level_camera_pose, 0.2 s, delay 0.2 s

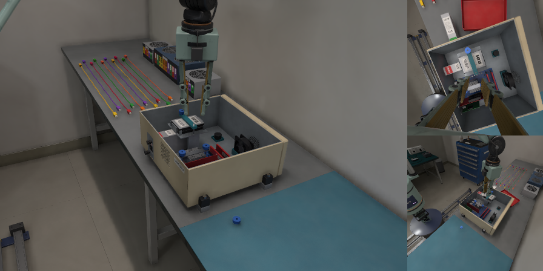R -6 495 989, 0 100 -2, 100 0 3, 39. Base. Camera 1512, 2 52 85, 100 -5 0
R499624497500600498600500503039 B500500500

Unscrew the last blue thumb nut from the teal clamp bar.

R490623517500600500598500478039
